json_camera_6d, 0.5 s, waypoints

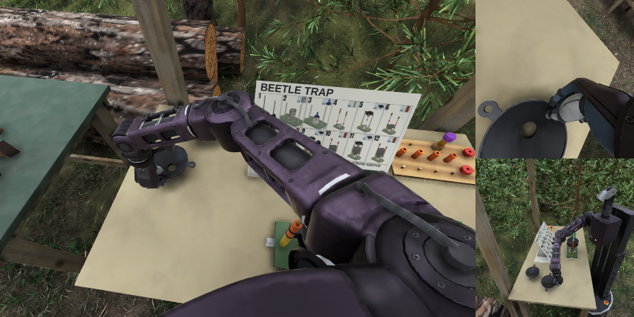R -230 54 668, 7 4 100, -13 99 -3, 0, tips 13 33 106, 20 47 105, 6 46 106, -8 34 56, -18 33 50. Base. Camera 639, 0 -55 -84
{"arm": {"position": [-0.230, 0.054, 0.668], "rotation": [0.989, 0.126, -0.079, -0.128, 0.991, -0.030], "gripper": 0.000, "thumb": [0.013, 0.033, 0.106], "index": [0.020, 0.047, 0.105], "middle": [0.006, 0.046, 0.106], "ring": [-0.008, 0.034, 0.056], "little": [-0.018, 0.033, 0.050]}, "base": [0.000, 0.000, 0.000]}

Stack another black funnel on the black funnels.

{"arm": {"position": [-0.231, 0.039, 0.633], "rotation": [0.989, 0.126, -0.078, -0.128, 0.992, -0.023], "gripper": 0.000, "thumb": [0.020, 0.075, 0.078], "index": [0.015, 0.028, 0.096], "middle": [0.003, 0.025, 0.093], "ring": [-0.008, 0.034, 0.054], "little": [-0.018, 0.033, 0.048]}, "base": [0.000, 0.000, 0.000]}
